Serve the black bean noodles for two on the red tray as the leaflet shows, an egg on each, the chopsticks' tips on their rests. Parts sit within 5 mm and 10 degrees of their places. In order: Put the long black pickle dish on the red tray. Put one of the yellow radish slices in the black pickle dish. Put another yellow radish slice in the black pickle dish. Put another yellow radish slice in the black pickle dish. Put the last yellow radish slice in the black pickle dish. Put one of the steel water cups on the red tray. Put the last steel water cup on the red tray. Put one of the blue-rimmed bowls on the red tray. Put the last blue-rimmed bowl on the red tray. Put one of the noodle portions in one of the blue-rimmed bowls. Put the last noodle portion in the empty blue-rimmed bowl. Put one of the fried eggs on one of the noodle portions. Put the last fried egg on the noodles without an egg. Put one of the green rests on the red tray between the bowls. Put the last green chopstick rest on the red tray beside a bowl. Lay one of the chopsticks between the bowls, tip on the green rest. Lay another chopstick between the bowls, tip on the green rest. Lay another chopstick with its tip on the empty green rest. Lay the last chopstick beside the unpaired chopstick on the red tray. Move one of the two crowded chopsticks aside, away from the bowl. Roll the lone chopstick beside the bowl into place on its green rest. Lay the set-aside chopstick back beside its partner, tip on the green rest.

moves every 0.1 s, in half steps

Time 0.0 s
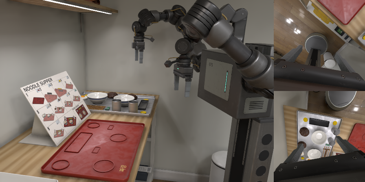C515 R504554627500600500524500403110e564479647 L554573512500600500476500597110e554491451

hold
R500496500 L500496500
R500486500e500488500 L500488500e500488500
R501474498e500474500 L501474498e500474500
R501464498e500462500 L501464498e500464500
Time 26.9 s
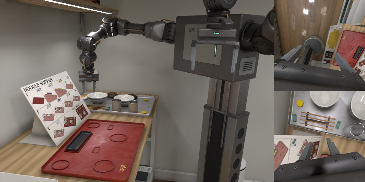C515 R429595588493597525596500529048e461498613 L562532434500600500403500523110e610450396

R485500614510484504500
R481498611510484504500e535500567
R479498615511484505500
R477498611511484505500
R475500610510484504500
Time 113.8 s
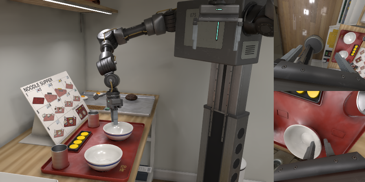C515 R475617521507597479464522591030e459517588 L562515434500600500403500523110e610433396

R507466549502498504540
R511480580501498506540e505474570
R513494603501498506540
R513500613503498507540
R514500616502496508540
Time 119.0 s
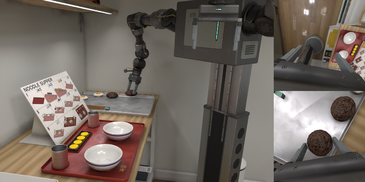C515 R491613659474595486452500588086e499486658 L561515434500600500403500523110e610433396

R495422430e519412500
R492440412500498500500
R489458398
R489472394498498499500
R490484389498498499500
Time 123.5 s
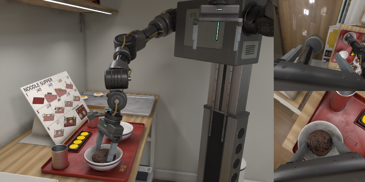C515 R471618446476595482441500580086e488522512 L562515434500600500403500523110e610433396

R499514502
R500512500500500500507
hold
R502502501
hold
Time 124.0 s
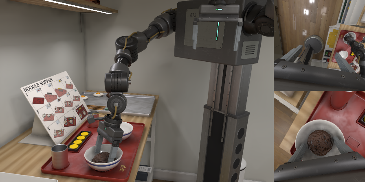C515 R471620446476595482441500580093e490524511 L562515434500600500403500523110e610433396

hold
hold
R500484500
R500466504
R499448521501500498500
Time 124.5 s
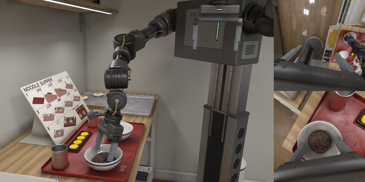C515 R471616446476595482441500580093e487521513 L562515434500600500403500523110e610433396

R495440544501498498513
R494444572502498497500
R492458594502498497500
R491472608502496497500
R493484612505496496500
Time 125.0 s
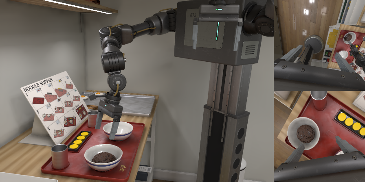C515 R469604468478596483438500579106e469513531 L562515434500600500403500523110e610433396

R492492613505496496500
R493496612503496495500
R494500614503496495500
R492502613505496496500e471492598
R492502613505496496500e477488596
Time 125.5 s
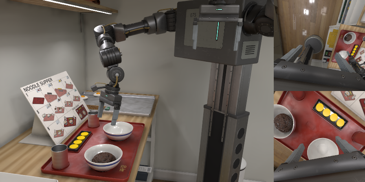C515 R467603498482597485436500577106e459511558 L562515434500600500403500523110e610433396

R493500612e482488602
R493500612502498497500e489490607
R495502613503496495500
R493502612503496495500
R492500613505496496500
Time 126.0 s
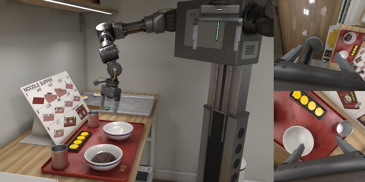C515 R465604528486598487433500575106e456508587 L562515434500600500403500523110e610433396

R492500609504496498500
R494500610502496497500
R494500610503496495500
R493500612
R492500609504498498500e540476597
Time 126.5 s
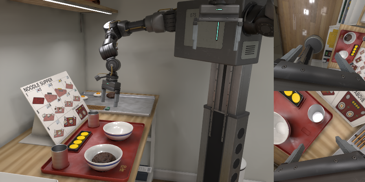C515 R463604555489599489431500573106e464505616 L562515434500600500403500523110e610433396

R491500611504496498500
R491500611502496497500
R494500610502496497500
R494500610504496498500
R493500612504498498500
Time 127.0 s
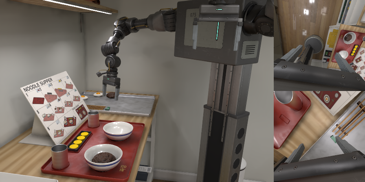C515 R461604588492599492428500570106e478499640 L562515434500600500403500523110e610433396

R491500611504498498500
R493500612505496496500
R494500610
R492500609502496497500
R494500610504496498500
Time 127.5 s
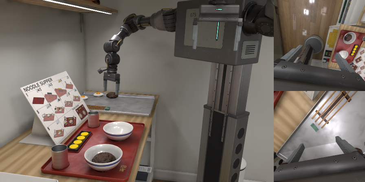C515 R459604617495600494426500567106e493493654 L562515434500600500403500523110e610433396

R491498611504496498500e540490526
R491500611504498498500e535492520
R492500609504498498500e527494517
R494504610504496498500
R494508610504496498500
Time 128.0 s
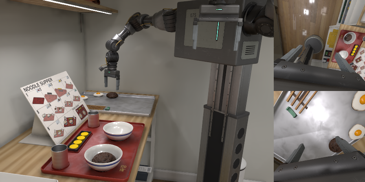C515 R457605647498600497424500565106e501490659 L562515434500600500403500523110e610433396

R492514609504496498500
R492522602504498498500
R494536588504498498500
R494546572
R495544544503498499500
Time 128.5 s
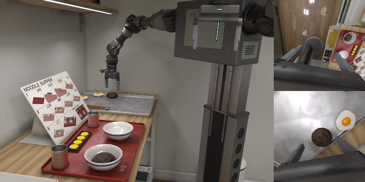C515 R455613671500600499422501563106e495494655 L562515434500600500403500523110e610433396

R499536521
R501520506
R502506501
hold
hold
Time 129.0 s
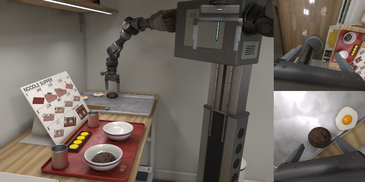C515 R455617672500600500422500563106e491497652 L562515434500600500403500523110e610433396

R500516500
R499532502
R499534502
R500526500
R501516498
